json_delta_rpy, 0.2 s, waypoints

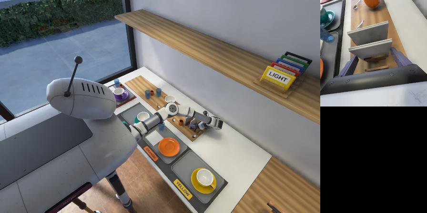R 848 -58 78, -1 76 -65, 100 0 -1, 94. Base. Camera 88 -490 1123, 46 52 -72, 76 -65 1

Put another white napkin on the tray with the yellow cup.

{"arm": {"position": {"x": -0.6, "y": -0.4, "z": 29.3}, "rotation": {"roll": -0.7, "pitch": 0.0, "yaw": 0.0}, "grip": 0.84}, "base": {"forward": 0.0, "left": 0.3, "turn_left": 0.0}}
